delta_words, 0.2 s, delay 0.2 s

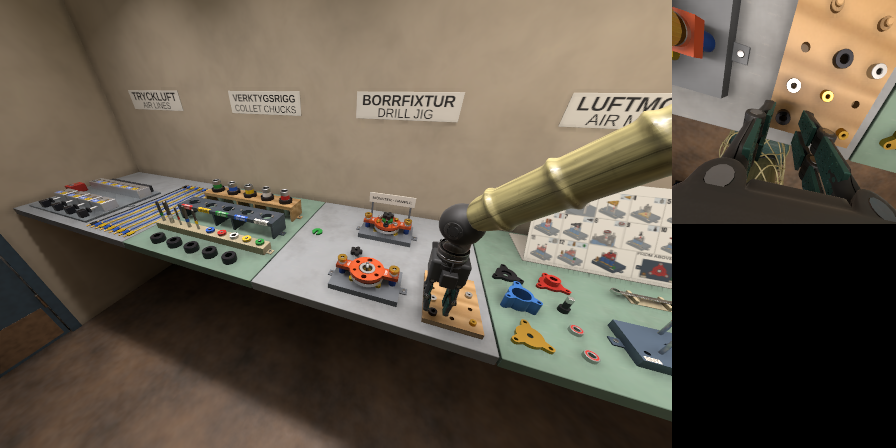R 258 474 406, 0 100 0, 94 0 -34, 34. Base. Head -2 31. Camera 537, 0 51 86, 100 0 0

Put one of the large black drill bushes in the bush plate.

R left 1 down 5 tipaway 0 B500500500 E501500
